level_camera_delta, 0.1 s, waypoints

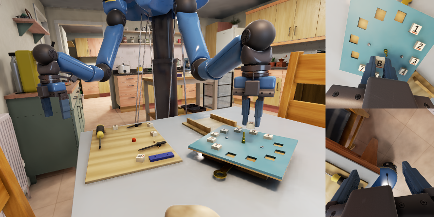R -420 164 651, 0 100 0, -91 0 42, 94. L 241 161 463, -1 100 -2, -83 0 56, 20. Base. Camera 267, -1 24 97, 100 5 0

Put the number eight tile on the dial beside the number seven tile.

R500500500499500500500 L527499496500507499480 B500500500
